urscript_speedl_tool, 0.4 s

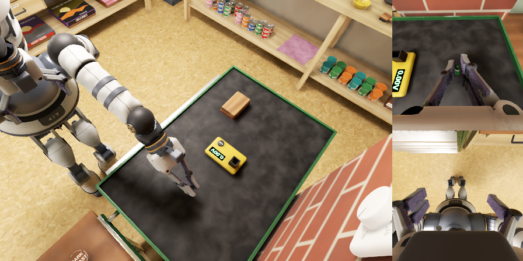R -359 514 357, 0 100 0, -66 0 -75, 120. L 18 662 200, 56 65 -51, -67 0 -74, 12. Camera 720, 4 87 50, 100 -5 0

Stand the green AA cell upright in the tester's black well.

speedl(in_tool([0.000, 0.000, 0.000, 0.00, 0.00, 0.00]), a=5) # right
rq_move(0) # right
speedl(in_tool([0.108, -0.062, -0.071, -0.01, 0.00, 0.01]), a=5) # left
rq_move(255) # left
